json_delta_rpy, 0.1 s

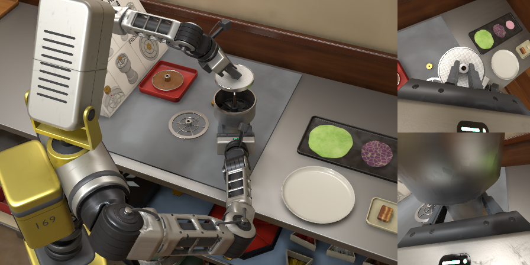R 552 159 82, 47 87 -17, 88 -47 0, 74. L 562 178 274, 63 -6 -77, -10 -99 0, 20. Base. Camera -73 -859 1250, 31 63 -71, 88 -47 -3

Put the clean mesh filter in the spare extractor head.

{"right": {"grip": 0.59}, "left": {"position": {"x": -2.6, "y": -5.2, "z": -4.8}, "rotation": {"roll": 0.1, "pitch": -0.1, "yaw": -0.4}, "grip": 0.10}}
